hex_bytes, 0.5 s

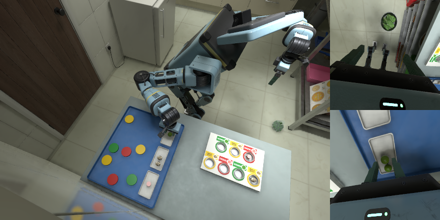R 24 949 397, 0 100 0, -92 0 38, 38. L 621 755 664, 0 100 0, -52 0 -85, 110. Base. Camera 1009, 0 86 50, 100 0 0

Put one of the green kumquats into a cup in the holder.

7DF7F98EF800800800A6C800800800800800800000800800800
